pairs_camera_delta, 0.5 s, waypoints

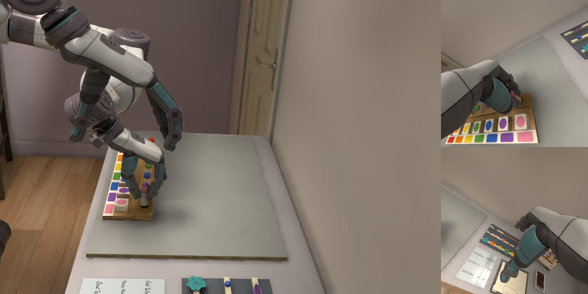R -152 -21 774, -8 89 44, 99 4 10, 119, tips 21 -14 152, 30 130 154, 6 130 155. L -190 110 1208, -7 89 44, -94 8 -33, 7, tips 21 -45 153, 34 -71 155, 8 -72 154. Base. Camera 722, 8 -89 -44

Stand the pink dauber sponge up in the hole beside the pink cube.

R: position x=+0 y=+0 z=+0 thumb thumb_x=+0 thumb_y=+0 thumb_z=+0 | L: position x=+3 y=+3 z=+1 rotation rx=-3.1 ry=-2.9 rz=+5.3 grip=-7 thumb thumb_x=+0 thumb_y=-8 thumb_z=-2 index index_x=-1 index_y=+6 index_z=-2 middle middle_x=+0 middle_y=+3 middle_z=-1 | base forward=+0 left=+0 turn_left=+0.0
